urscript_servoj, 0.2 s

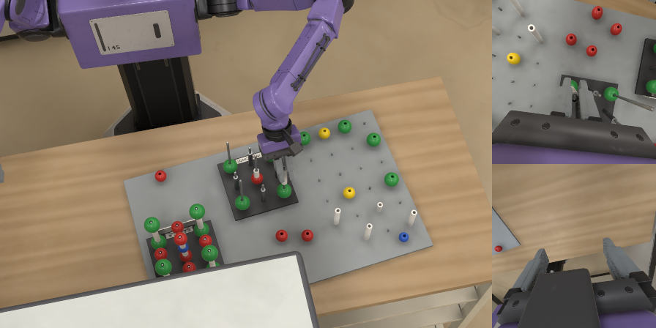R joints 155 -3 -23 77 42 -98 8, 528 -363 1089, 0 0 -100, 0 -100 0, 94. L joints 136 66 49 112 63 83 29, 546 333 945, 42 8 -91, 17 -98 0, 13. Torso joints 649. Base. Camera 1349 203 2542, -47 2 -88, 12 99 -4
servoj([2.7139, -0.0514, -0.4062, 1.3391, 0.7338, -1.7126, 0.1374]) # right
rq_move(0) # right
servoj([2.3756, 1.1558, 0.8485, 1.9495, 1.0981, 1.4425, 0.5037]) # left
rq_move(220) # left
set_torso([0.649])
set_base([0.000, 0.000, 0.0000])

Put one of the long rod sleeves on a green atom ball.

servoj([2.3294, 1.1680, 0.8302, 1.9698, 1.0667, 1.3820, 0.5557]) # left
rq_move(237) # left
set_base([0.000, 0.000, -0.0003])
